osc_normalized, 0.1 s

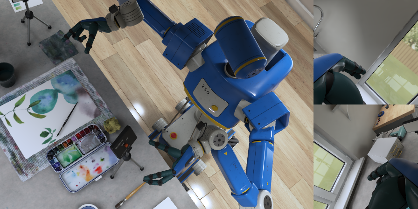R 499 -407 1276, 94 25 -22, 16 -91 -38, 72, tips 15 -12 123, 15 105 124, 6 44 77. L 579 63 1278, 64 -75 -16, -76 -65 -1, 96, tips 15 12 123, 21 -106 124, 4 -106 125. Base. Camera 880 187 2393, -36 -20 -91, -73 67 14

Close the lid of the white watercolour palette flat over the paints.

[0.000, 0.000, 0.000, 0.000, 0.000, 0.000, -0.49, 0.000, 0.000, 0.000, 0.000, 0.000, 0.000, 0.000, 0.000, 0.000, 0.000, 0.000, 0.000, 0.000, 0.000, 0.000, -1.00, 0.000, 0.000, 0.000, 0.000, 0.000, 0.000, 0.000, 0.000, 0.000, 0.000, 0.000, 0.000]
